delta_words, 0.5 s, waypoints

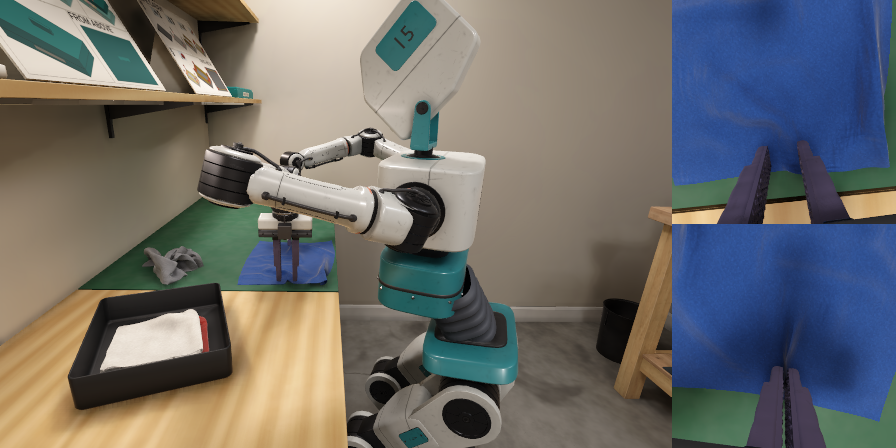R -134 429 1139, -1 100 -6, -100 -1 -5, 4. L -117 425 877, -1 100 8, 100 0 6, 29. Base. Camera 443, 1 31 95, 100 -2 0

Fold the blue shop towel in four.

R right 2 down 5 away 1 tipaway 0 open 2 L up 1 near 5 tipaway 6 tipleft 1 open 17 B500500500
